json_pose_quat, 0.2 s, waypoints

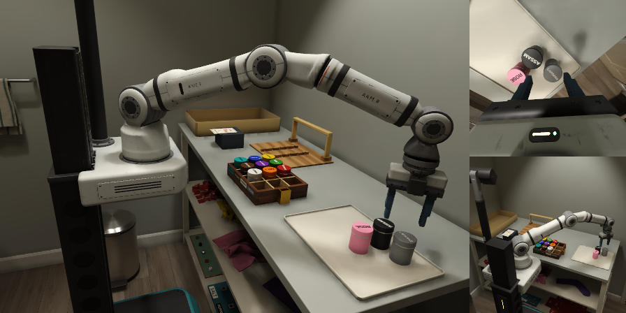R 592 -509 118, -1 1 -100, 72 -70 -1, 64. Base. Camera -27 -955 497, 35 87 -36, 93 -36 4
{"arm": {"position": [0.592, -0.509, 0.118], "rotation": [0.005, -0.921, -0.389, 0.002], "gripper": 0.064}, "base": [0.000, 0.000, 0.000]}

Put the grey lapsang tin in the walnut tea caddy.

{"arm": {"position": [0.596, -0.527, 0.095], "rotation": [-0.003, -0.921, -0.389, -0.001]}, "base": [0.000, 0.000, 0.001]}
